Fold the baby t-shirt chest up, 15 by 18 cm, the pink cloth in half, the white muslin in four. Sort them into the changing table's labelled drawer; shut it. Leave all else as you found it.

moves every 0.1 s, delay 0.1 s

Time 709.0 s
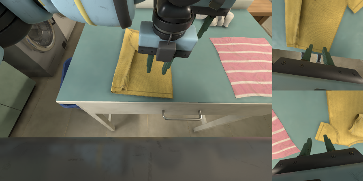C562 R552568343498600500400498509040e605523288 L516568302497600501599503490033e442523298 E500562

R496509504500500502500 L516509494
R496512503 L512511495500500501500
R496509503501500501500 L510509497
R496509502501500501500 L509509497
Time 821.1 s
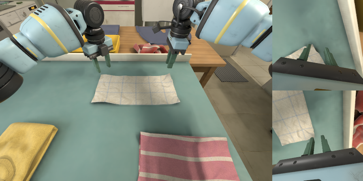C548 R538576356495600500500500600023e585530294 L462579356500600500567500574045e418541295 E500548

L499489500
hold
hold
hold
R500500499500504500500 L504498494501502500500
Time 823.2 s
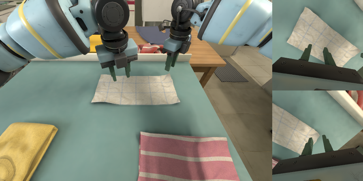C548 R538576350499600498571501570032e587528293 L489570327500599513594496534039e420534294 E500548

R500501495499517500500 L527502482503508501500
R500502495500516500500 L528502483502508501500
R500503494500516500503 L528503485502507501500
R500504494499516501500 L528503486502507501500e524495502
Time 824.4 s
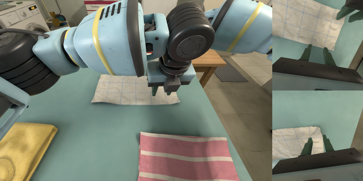C548 R538580343497600497599503512035e593529291 L522574313499598521600499507039e447533296 E500548

R500503496500508500500 L521508499500502501500
R500502497500504500500 L520508500501503501500
L519507500e518500496
Re499496500 L517507501501502500500
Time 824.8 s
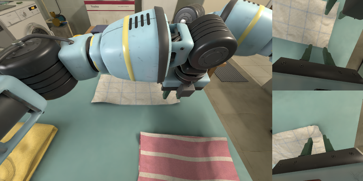C548 R538582342497600497600503501035e595530290 L531578313498598522600501503036e457534294 E500548

L514506501500502500500e514504496
L508503500500501500500e509508498
Le503506500
hold
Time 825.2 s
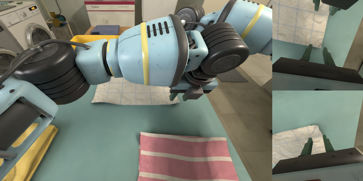C548 R538582341497600496600503501035e595529290 L537580313498598522600502501036e463536293 E500548

hold
R500503500 L500503501
R500506500 L501506502
R501508500 L500508503
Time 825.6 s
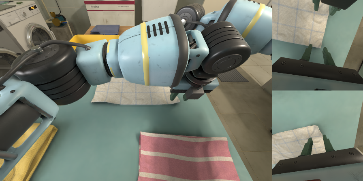C548 R538582342497600497600503501035e595529290 L537580313498597522600502501036e463536293 E500548

R502509500 L500509503
R502510499 L500510504
R501510499 L500510504
R501508500 L500509503
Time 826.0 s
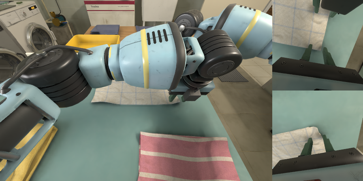C548 R538586341497600497600503501035e595531290 L537585315498597522600502501036e463539293 E500548

R501506500 L500506502
L500503501
R500502500
hold
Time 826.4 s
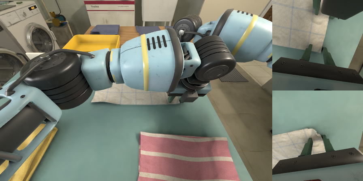C548 R538588341497600497600503501035e596532290 L537587315498597522600502501036e463540293 E500548

hold
hold
R500503500
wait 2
R498503500499501500495 L498501500500500500495
R496503500499501500491 L496501500500500500490
R496503500500500500500 L496501501
R497503500500499500495 L497501501500500500496
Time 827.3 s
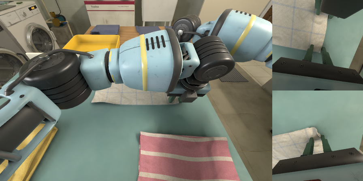C548 R538588341497600497600503500026e595532291 L536587315498597522600502501026e462540293 E500548

R497503500 L497501501
R497503500499500500496 L497501501500500500495
R496503500 L497501501
R497503500500500500495 L497502500500500500495
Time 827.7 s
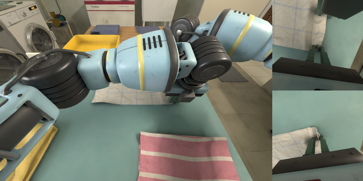C548 R536588342496600497600504500017e594532291 L535587316498597523600502501017e461540294 E500548

R497503500 L497502500
R497503500500500500494 L497502500499500500494
R497503500500500500494 L497502500499500500494
R497503500 L498502500500500500495
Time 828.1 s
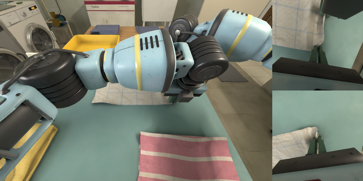C548 R535588342496600497600504500005e594532291 L534587316498597523600502501003e459540294 E500548

hold
hold
L499502501
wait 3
R499498500499500499500 L498497500
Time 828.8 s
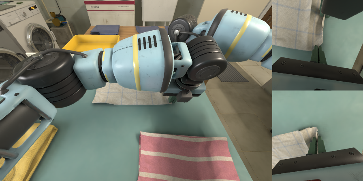C548 R535588342496600497600504500005e593532291 L534587316498597523600502501001e459540294 E500548

R497493500499500498500 L497492500499500499500
R496488500500499498495 L496487500e494491501
R495485500500499498500 L496485500500500499500
R495483499500500498500 L495483500
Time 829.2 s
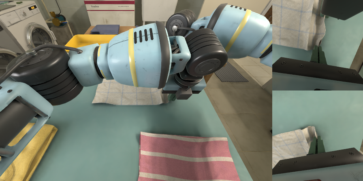C548 R534584341499600497600501501002e591530292 L532583315499598522600501501001e457539294 E500548

R493483500500500498500 L493483500500501498500
R491482500500500497500 L491483501500501497500
R489482500500500497500 L489483500500501497500
R488482500500500497500 L488483500500500498500
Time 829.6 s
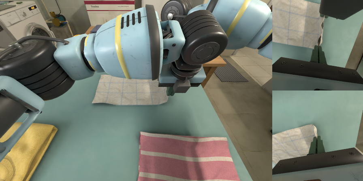C548 R530577341503600496600497500002e587526292 L529575315503597522600497500001e453535295 E500548

R488483500500500497500 L488484500500500498500
R487486499500500497500 L488486501500501498500
R487487500500500498500 L487487500500501497500
R487489500500500498500 L488488500
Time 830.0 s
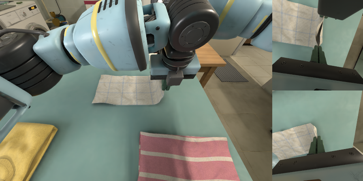C548 R525570341507600497600493500002e580522293 L523568315506597523600494499001e447533296 E500548

R488490500500500498500 L488490500499500498500e484493500
R489492500500500498500 L489492500500500498500e485495500
R491493500500500498500 L490494500500500498500
R494497500 L494497500
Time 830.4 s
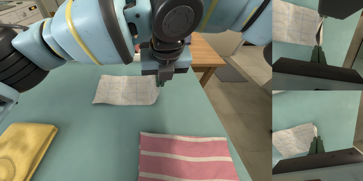C548 R519565341510599496600490500002e572519294 L518564315510597523600490499001e439531296 E500548

R498499500
hold
hold
hold
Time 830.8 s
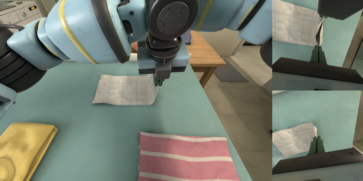C548 R519565341510599496599490500002e571519294 L517564315510597522599490499001e438531296 E500548

hold
B500503500
B500509500
B500516500
B500523500
B500528500
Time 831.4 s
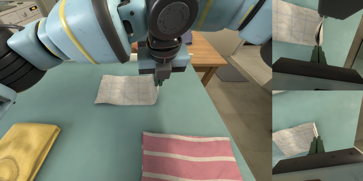C548 R518565341510599496600490500002e571519294 L517564315510597522600490499001e438531296 E500548

B500531500
B500533500
B500533500
B500533500
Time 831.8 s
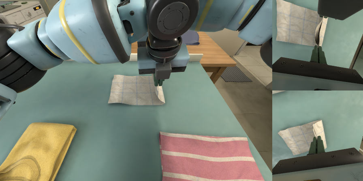C548 R519565341510599496599490501002e571519294 L517564315510597522600490499001e438531296 E500548

B500532500
B500528500
B500523500
B500518500
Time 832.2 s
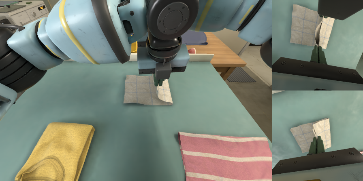C548 R519565341510599496599490500002e570519294 L517564315510597522599490499001e438531296 E500548

B500512500
B500506500
hold
hold
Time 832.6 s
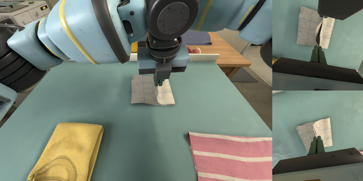C548 R519565341510599496599490500002e571519294 L517564315510597522599490499001e439531296 E500548

hold
hold
R496503500 L496503500500501498500
R493506500500500499500 L493506500500501496500
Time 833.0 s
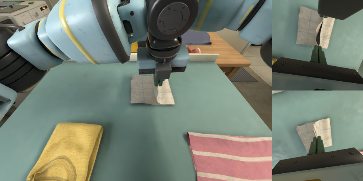C548 R519565341510599496599490500002e571519294 L517564315510597522599490499001e438531296 E500548

R490509500500500498500 L490508500500501494500
R489510500500500498500 L489509500500502494500
R488511500500499498500 L489511500500502493500
R488512500500499498500 L489512500500502492500
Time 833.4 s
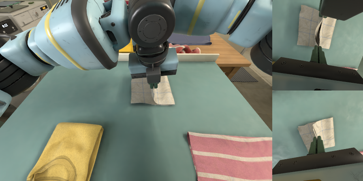C548 R514569341512599496599488500002e565521295 L513568315519596522598482496001e428538296 E500548

R488514500500500497500 L488514500500502493500
R489515500501500496500 L488515500500502494500
R489515500501500495500 L490515500500501495500
R490514500500500495500 L491515500500501495500
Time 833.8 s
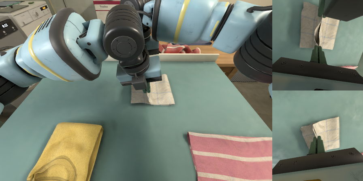C548 R510575341517599497599483501002e560524295 L508573315528593522596473494001e420544295 E500548

R492514500500500496500 L491514500500501495500
R493513500500500496500 L492513500499501496500
R494511500500500496500 L494511500500501497500
R495509499500499497500 L495510500500501497500
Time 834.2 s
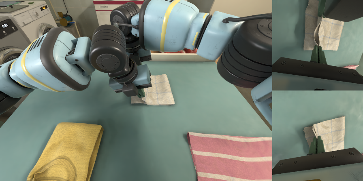C548 R506581341523597497597477501002e553527295 L504580315535591521594466493001e413550292 E500548

R498505500
R499502500 L500502499500500499500
hold
hold
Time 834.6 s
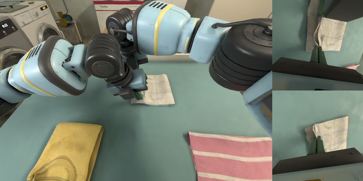C548 R504583341526597497597474502002e550528295 L503582315537590521593464492001e410553291 E500548

hold
R500501500500500499500 L499502501
R500503501 L499504500
R499504501500500498500 L499505500
R499503501500500499510 L499504500500500501510
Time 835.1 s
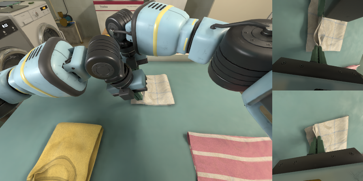C548 R504584341526596497596474502002e550528295 L503583315537590521593464492001e410554291 E500548

R498502500500500503506 L499502500500499504507
R498501500500501507508 L498501500500498507513e510488505
R498500501500501508500 L498501500500498509500
R496500501500500508507 L497500500500498510510
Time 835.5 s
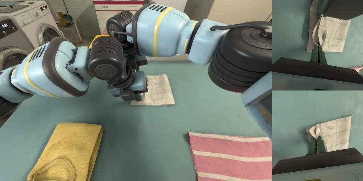C548 R504585341523597497597478501013e551529295 L502584315532592522595469493010e411552292 E500548

R495500501500500508500 L496500500500498509500
R495500501500500507500 L495500500500498508500
R495500503501500505500 L495501500500499506500
R492500504502500504500 L495501499500499503500
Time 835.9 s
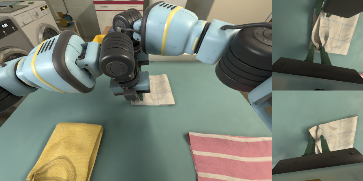C548 R502585342511599497599489501020e555530296 L501584315518596522598482496020e416547294 E500548

R490501505502500503500 L493501500500499502500
R488501505502500503500 L491500500500500502500
R488501506502500503500 L490500499500500502500
R488500507502500503500 L489500499500499502500
